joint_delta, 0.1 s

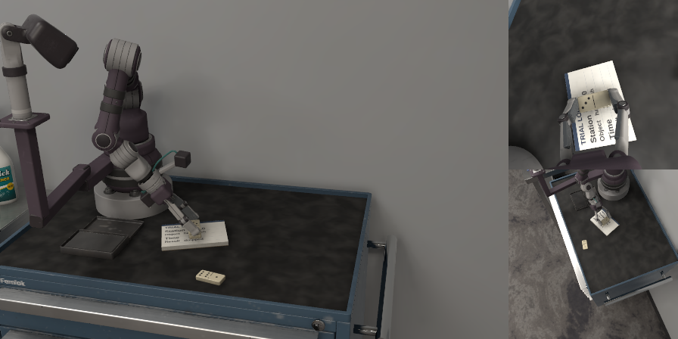R joints 59 50 -22 132 -54 3 -93, 180 -122 35, 57 23 -79, 37 -93 0, 47. Camera 565 -1106 581, -23 89 -39, 97 25 -2

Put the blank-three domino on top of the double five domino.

R501503501499500498499513
